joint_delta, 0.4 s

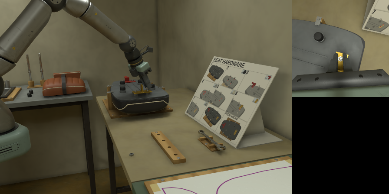R joints 22 36 11 91 -12 28 7, 681 -157 143, 43 -9 -90, -21 -98 0, 12. Torso joints 509. Base. Camera -273 -1050 418, 70 67 -25, 68 -73 -4

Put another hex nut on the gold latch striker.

R498505498503499492502488 B500500500
